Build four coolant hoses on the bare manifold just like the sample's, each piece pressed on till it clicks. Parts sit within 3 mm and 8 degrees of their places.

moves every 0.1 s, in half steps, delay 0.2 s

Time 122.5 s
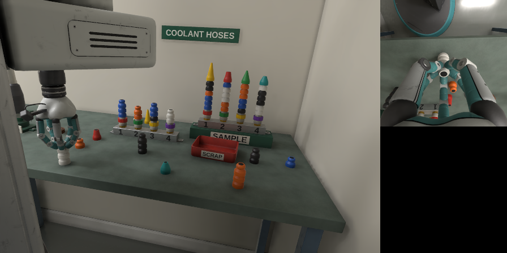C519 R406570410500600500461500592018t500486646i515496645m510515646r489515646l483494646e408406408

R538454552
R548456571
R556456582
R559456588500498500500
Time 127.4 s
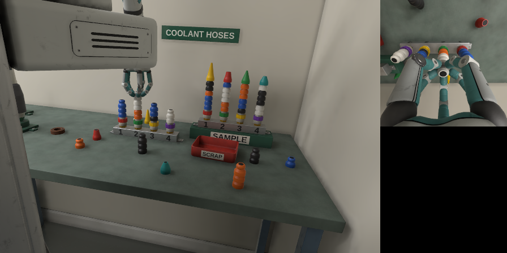C519 R450542476500600500459500591033t500474642i521493644m514519645r486520645l477492645e450397415

R500500498t500500505i504499503m502503502r498502502l497499502
Rl501500502
hold
Rr501499500
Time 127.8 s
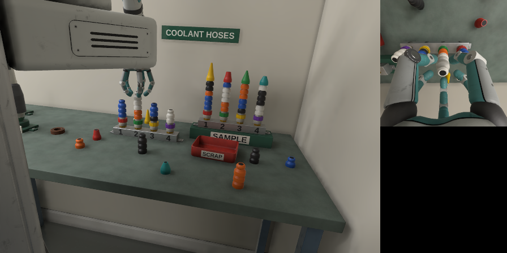C519 R450542476500600500459500591048t500468646i530490646m519526646r481526646l469490646e450398415

hold
hold
R502476496t500503500i497501500m498498500r502498500l503501500
R503456490t500507498i491503497m494492497r506492497l510503496
R508456467t500501500i499500500m500500501r500499500l502500500
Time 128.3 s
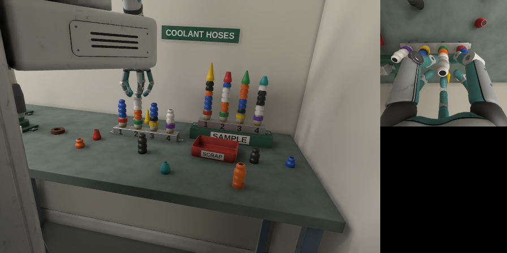C519 R450541476500600500459500591045t500470647i529491647m518525646r482524646l471491647e450396414

R516470444t500503499i497501499m498497499r502497499l504501499
R524502427t500498501i503499502m502502502r498502502l497499502
R527534418m501501501
R525558419r499502501
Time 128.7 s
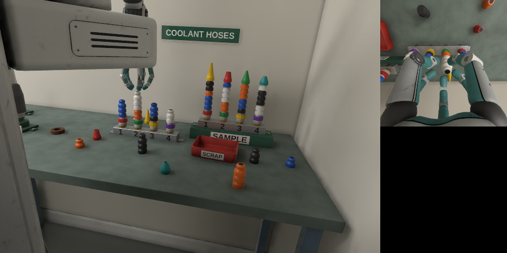C519 R453535465500600500459500591037t500473646i525492646m516521646r484521646l476492646e451390406

R523568425
R524572427l499500500
R522570427
R520564433
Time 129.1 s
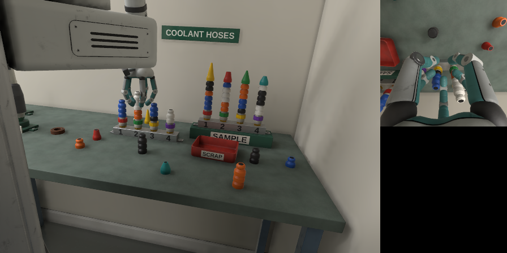C519 R458550449500600500459500591040t500472647i527491647m516523647r484523647l474491647e455393410

R518558444
R512548460
R505536475
R503520488
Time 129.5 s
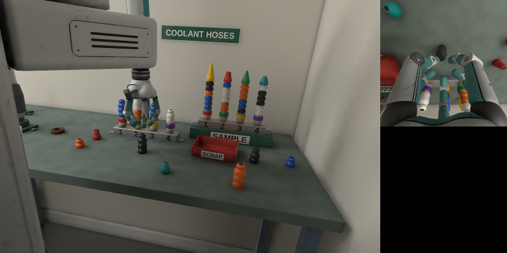C519 R462563437500600500459500591040t500472647i527491647m516523647r483523647l473491647e459400417

hold
hold
hold
R502522496t500503500i496501500m498497500r502497500l504501500
R502542496t500505500i494502500m497496500r503496500l505502500
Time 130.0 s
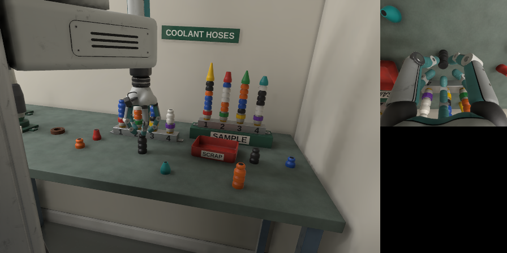C519 R462566436500600500459500591040t500472647i527491647m516523647r483523647l473491647e460403419

R502532496t500505500m497495500r503496500l505502500
Rt500505500i494502500m497495500r503496500l506502500
Rt500505500i494502500m496495500r503496500l506502500
R500498496t500505500i494502500m496495500r503496500l506502500
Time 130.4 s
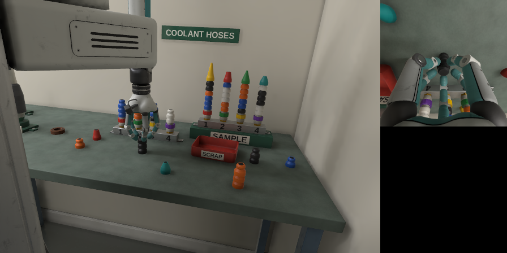C519 R462572436500600500459500591031t500477647i522493647m514519647r486519647l478493647e461408423

Rt500505500i494502499m496495499r503495499l506502499
Rt500505500i498501499m499499499r504495499l501500499
Rt500507496i488504493m492490493r507491494l512504493
Rt500521486i469510477m481474477r519475478l531510477
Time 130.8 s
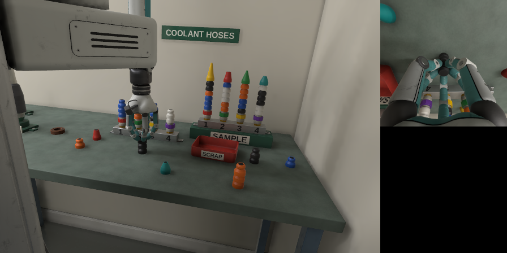C519 R462572436500600500459500591022t500482647i517494648m511515648r488516647l482494648e461408423

Rt500532473i456514457m473463458r526464458l544514458
Rt500534471i454515451m471461452r528462453l546515452
hold
Ri454516450
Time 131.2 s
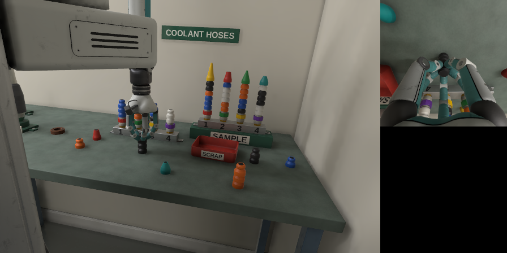C519 R462572436500600500459500591018t500484645i516494647m511513646r490514646l484495646e461408423

R500494498
R502478500
R504460504
R512446517
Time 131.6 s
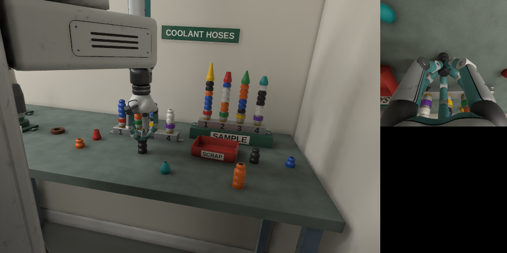C519 R462571436500600500459500591018t500485645i516494647m511513646r490515646l484495646e460407422

R522440532
R531436545
R536432554
R539430556
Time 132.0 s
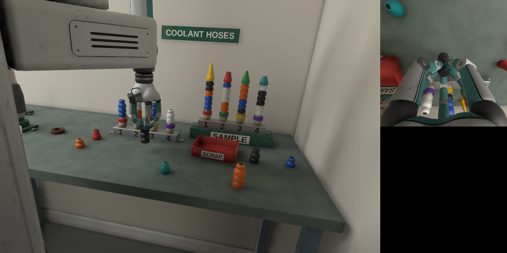C519 R466559441500600500459500591018t500485645i516494647m511513646r490515646l484495646e462397414

R539430556
R539430558
R539434558
R539450556
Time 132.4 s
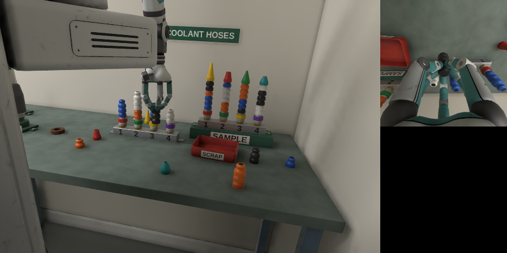C519 R474544454500600500459500591018t500485645i516494647m511513646r490515646l484495646e464391406

R536472552500498500500
R529496541
R519512526
R509512511
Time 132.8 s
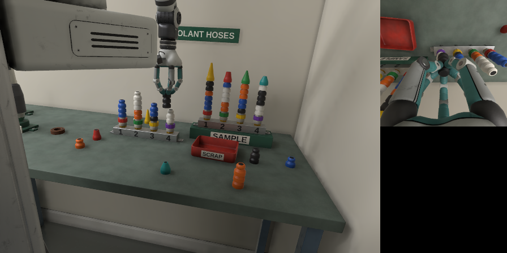C519 R482536466500600500458500591018t500485645i516494647m511513646r490515646l484495646e466393407

hold
hold
hold
R500508496
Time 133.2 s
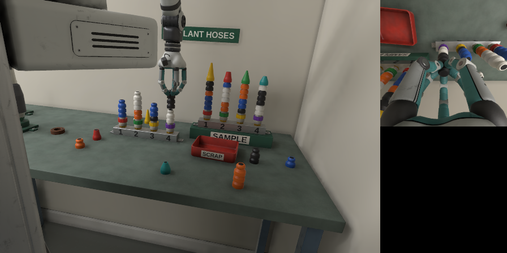C519 R484538469500600500458500591018t500485645i516494647m511513646r490515646l484495646e467394409

R500518496
R500520496
R500516498
R500514496
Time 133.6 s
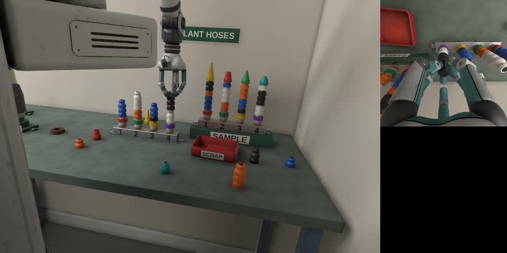C519 R484541469500600500458500591018t500485645i516495647m511513646r490515646l484495646e467396411

R502514496t500532473i454517450m470462451r527462452l545514453
R501522494
R500530496
R499532494t500533472i454515451m471462452r527462454l546515452
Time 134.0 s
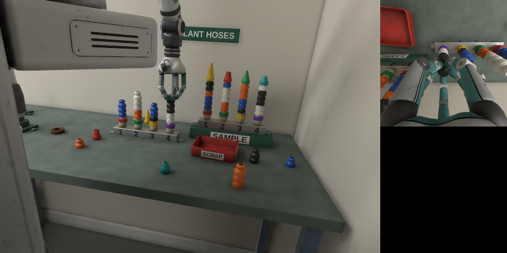C519 R484543469500600501458499591018t500485645i516494647m511513646r490514646l484495646e468397412

hold
hold
R502514496
R502498496
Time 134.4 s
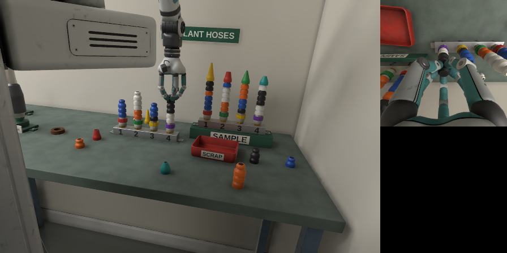C519 R484543469500600502458498591018t500485645i516494647m511513646r490514646l483495646e468398412

R500494496
hold
hold
Rt500503494i481506486m489485487r510487488l518506487
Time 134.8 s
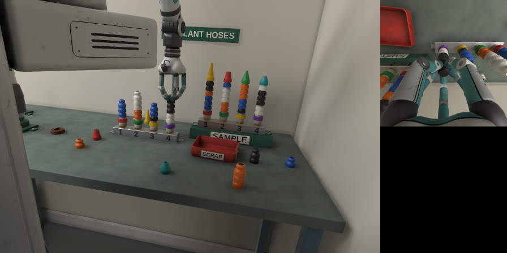C519 R484543469500600501458499591018t500484645i516494647m511513646r490514646l484495646e468397412

Rt500487496i509497499m506508499r494508499l491497499
Rt500487496
Rt500486495i510498499m505509499r495508499l490498499
Rt500492502i512497501m507511501r493511501l488497501
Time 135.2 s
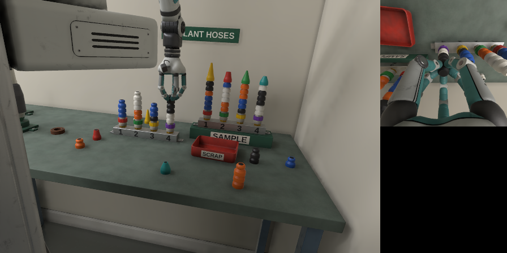C519 R484543469500600500458500591025t500478642i518493645m512515645r488516644l481493645e468397412

R502500496t500498505i507498502m503506502r496505502l493498502
Rt500501506m502503502r498503502l497499502
Ri500500501
Rm499499500
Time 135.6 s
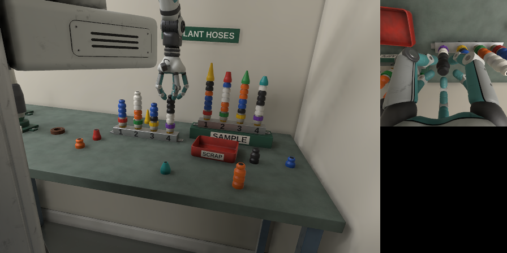C519 R484542469500600500458500591047t500468643i529491646m518525645r482525645l471491645e468397411

Rr501499500
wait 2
R500476496t500502500i498501500m498498500r501498500l503501500
R503456492t500503499i493502497m496495498r503496498l506502498
R517454472t500514494i479507490m488483491r512484491l520506490
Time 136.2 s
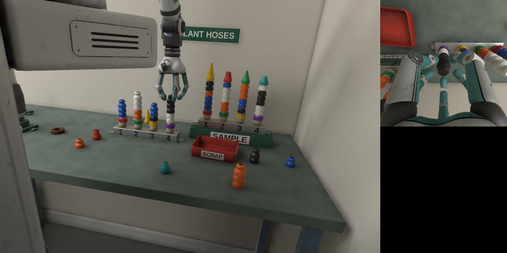C519 R484542469500600500458500591045t500469646i529491647m518525646r482525646l471491647e467396410

R534468448t500501500i499500500m500499500r500499500l501500500
R548492430t500505498i492502497m495493497r505493497l508502497
R557514419t500494504i510497505m506508505r494507505l491497505
R559528415m504506503r496505503l493498503
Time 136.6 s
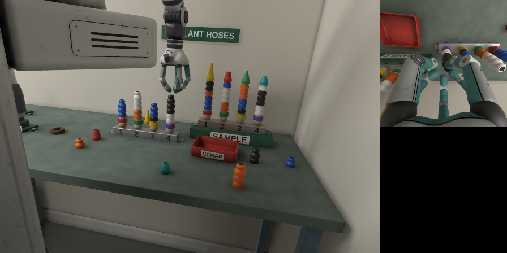C519 R489534462500600500458500591027t500477644i518494643m512516643r488517643l481494643e470390402

R559532415
R557534415
R559532415
R559532415
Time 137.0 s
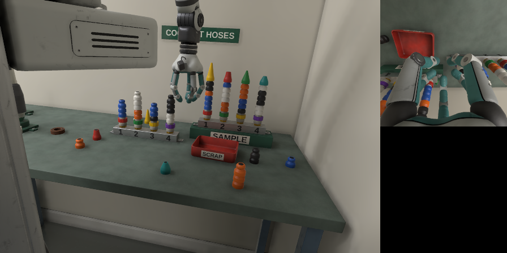C519 R502540444499600500458499591039t500473647i525492646m516522646r484522646l474492646e478390398

R559532415
R557534415
R557534417
R557532415
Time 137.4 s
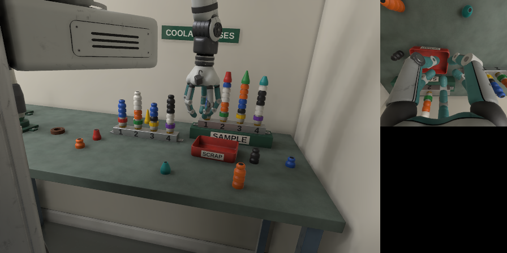C519 R515548425499600500458499591040t500472647i526492647m516522647r484522646l473492646e490393394

R559532415
R559532415
R557532417
R552530424
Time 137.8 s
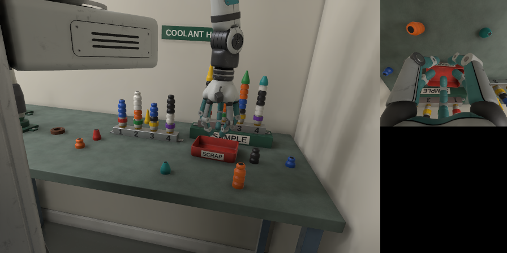C519 R528556407499600500458499591040t500472647i526492647m516522647r484522646l473492646e503397386

R545528434
R531528452
R519528470
R508516485
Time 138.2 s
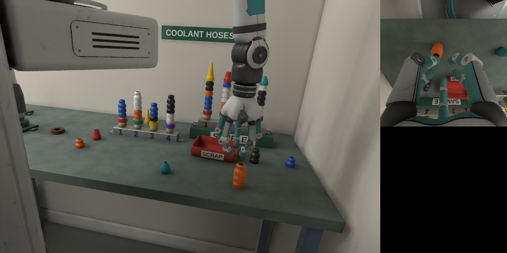C519 R538563392499600500458499591040t500472647i526492647m516522647r484522646l473492646e513403379

R502504496
hold
hold
hold
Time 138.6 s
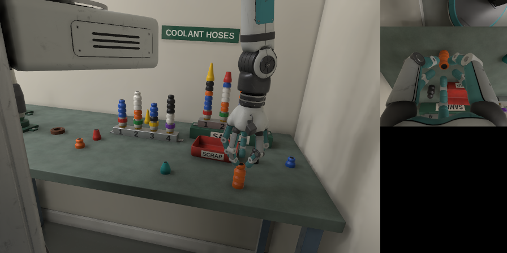C519 R540566389500600500458500591040t500472647i526492647m516522647r484522646l473492646e515405378

hold
R498498500
hold
hold
hold
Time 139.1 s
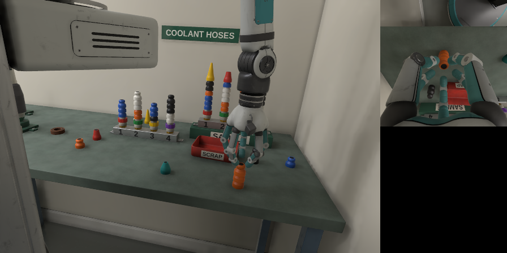C519 R540566389500600500458500591040t500472647i526492647m516522647r484522646l473492646e514405378

R500524500t500504500i497501500m498497500r502498500l503501500
R500544498t500506500i495501500m497496500r503497500l505501500
R500532498r503497500
Rt500506500i495502500m497496500r503496500l505501500
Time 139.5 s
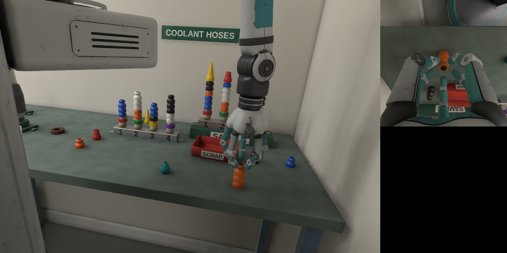C519 R540571390500600500458500591035t500475647i524492647m515521647r485521646l475492647e517409380

R498498498t500506500i495502500m497496500r503496500l505502500
Rt500506500i495502500m497496500r503496500l505502500
Rt500506500i495502500m497496500r503496500l505502500
Rt500501499i495502500m499499500r501498500l505502500
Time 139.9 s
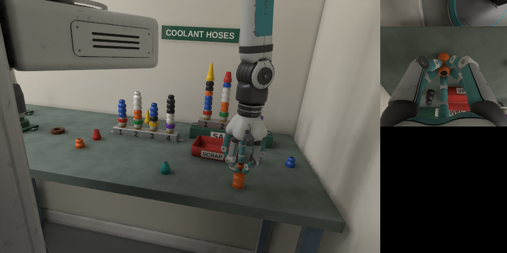C519 R540572389500600500458500591024t500482647i518494647m512517647r488517647l481494647e518410380

Rt500503499i498501499m498498499r501498499l502501499
Rt500517490i479507486m486481486r513482487l521507487
Rt500530479i463512467m476467468r523468469l537512468
Rt500537468i455514451m472461451r528461452l545514452
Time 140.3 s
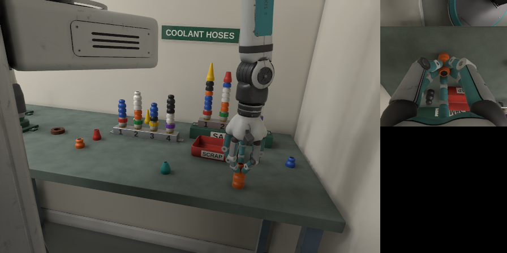C519 R540572389500600500458500591022t500483647i517495647m511516647r488516647l483495647e518410380

Rt500536469i456514452m473461452
Rt500535470r528462453
R498494498
R496476502
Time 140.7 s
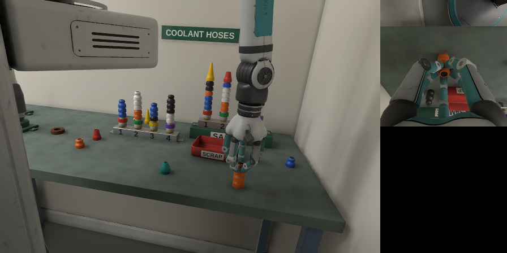C519 R540572389500600500458500591018t500486646i516495646m511515646r489515646l484495646e518410380

R491456509
R473450527
R455454545
R441454563
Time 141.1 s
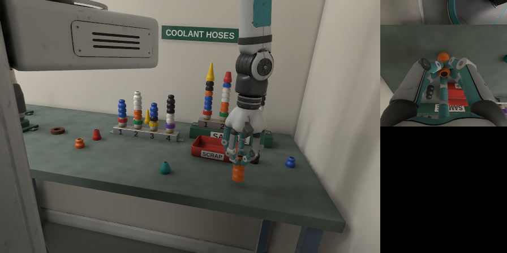C519 R538564392500600500458500591018t500486646i516495646m511514646r490515646l484495646e512404381

R434452572
R430452575
R430452575
R430452575
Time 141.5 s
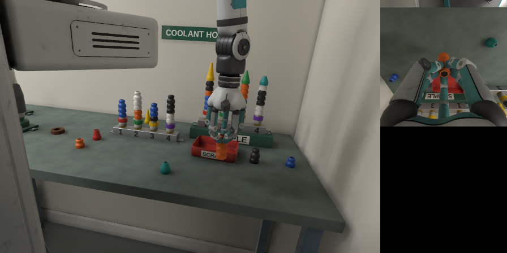C519 R524554408500600500458500591018t500486646i516495646m511514646r490515646l484495646e498395388

R432452574t500534471i455515451m471463452l544513453
R432452574
R432452574
R432452576
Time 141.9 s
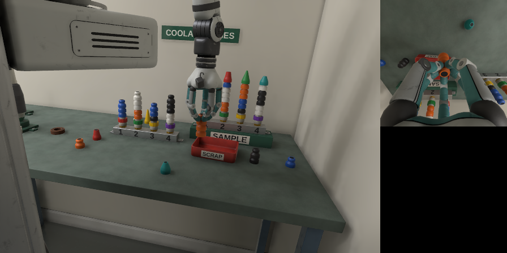C519 R509544425500600500458501591018t500486646i516496646m511514646r490515646l484495646e483388393

R432452576
R434452574
R434452572
R432452574
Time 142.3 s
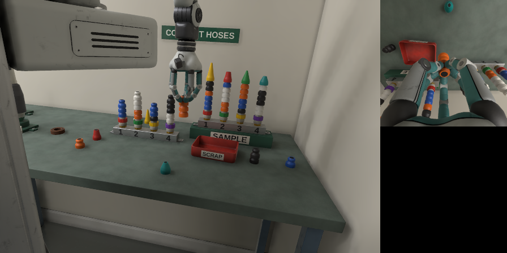C519 R494534442501600500458501591018t500486646i516496646m511514646r490515646l484495646e471384394

R432454576
R432464576
R432478574
R439506565
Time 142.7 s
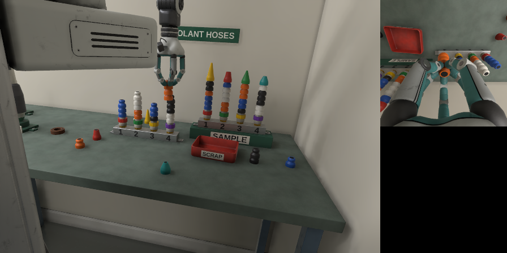C519 R479525459500600500458500591018t500486646i516496646m511514646r490515646l484495646e462384396

R452532552
R468542534
R482538518t500534472i455514451m470463452
R493520505
